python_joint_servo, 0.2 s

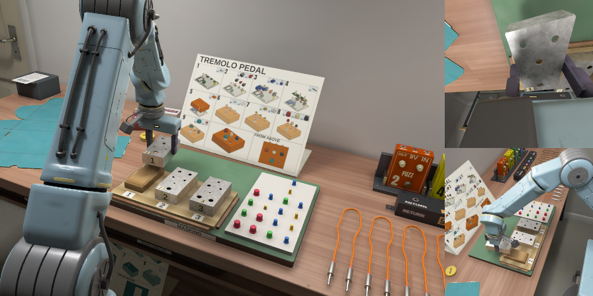R joints -15 35 7 98 -19 55 3, 560 176 958, 1 1 -100, 10 -100 -1, 59. Torso joints 520. Base. Camera -200 -325 1441, 82 32 -47, 39 -92 6
arm.servo_j([-0.256, 0.612, 0.114, 1.706, -0.328, 0.953, 0.050])
arm.gripper.move(0.059)
torso.move(0.520)
base.move(0.000, 0.000, 0.000)

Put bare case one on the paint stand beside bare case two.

arm.servo_j([-0.298, 0.540, 0.096, 1.845, -0.296, 0.880, 0.160])
arm.gripper.move(0.049)
